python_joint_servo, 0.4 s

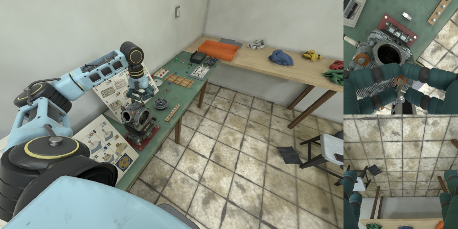R joints -13 91 31 128 90 -88 -51, 419 -340 1137, 34 0 -94, 0 100 0, 112, tips 19 -66 131, 19 66 131, -19 66 131, -19 -66 131. L joints 48 74 -40 101 81 -101 145, 447 410 1044, 0 0 -100, 55 -83 0, 0, tips 19 7 108, 19 -7 108, -19 -12 109, -19 13 109. Torso joints 768. Base. Head 31 49. Camera 119 41 1466, 56 34 -75, 52 -85 0
right.servo_j([-0.231, 1.593, 0.540, 2.238, 1.564, -1.527, -0.889])
right.gripper.move(0.112)
right.move_thumb(0.019, -0.066, 0.131)
right.move_index(0.019, 0.066, 0.131)
right.move_middle(-0.019, 0.066, 0.131)
right.move_ring(-0.019, -0.066, 0.131)
left.servo_j([0.844, 1.284, -0.698, 1.763, 1.409, -1.763, 2.530])
left.gripper.move(0.000)
left.move_thumb(0.019, 0.007, 0.108)
left.move_index(0.019, -0.007, 0.108)
left.move_middle(-0.019, -0.012, 0.109)
left.move_ring(-0.019, 0.013, 0.109)
torso.move(0.768)
base.move(0.000, 0.000, 0.000)
head.move(0.548, 0.850)

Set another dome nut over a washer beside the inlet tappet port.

left.servo_j([0.824, 1.289, -0.704, 1.763, 1.404, -1.737, 2.526])
left.move_thumb(0.019, 0.006, 0.107)
left.move_index(0.019, -0.006, 0.107)
left.move_middle(-0.019, -0.009, 0.107)
left.move_ring(-0.019, 0.010, 0.108)
